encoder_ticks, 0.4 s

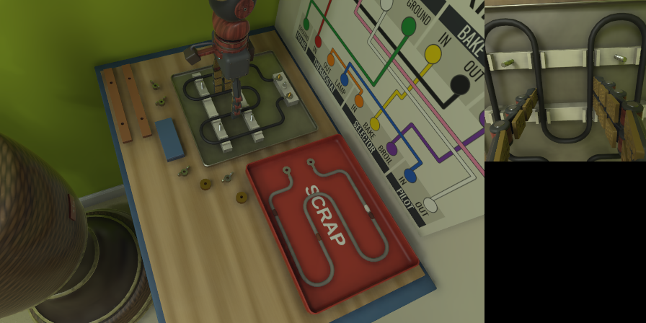R joints -13 24 33 83 0 39 9, 618 140 50, 1 0 -100, -8 100 0, 75. Torso joints 261. Camera 473 -305 651, 19 41 -89, 95 -30 7
1896,2325,2421,2996,2048,2492,2147,75,261

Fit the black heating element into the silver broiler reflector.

1896,2326,2421,2996,2046,2491,2149,88,261
